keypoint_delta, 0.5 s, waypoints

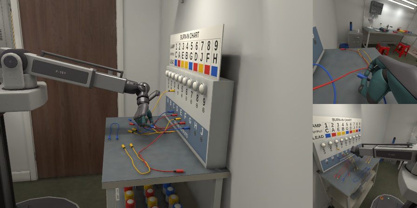R -21 389 1091, 43 88 -21, -43 0 -90, 0, tips 19 37 104, 20 57 103, 7 32 70, -8 29 64, -17 31 56. Base. Camera 469, 1 23 97, 100 -2 0

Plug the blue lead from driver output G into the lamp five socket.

R544413541523488553539488540t503519487i503485489m500500500r500500499l501500501 B500500500
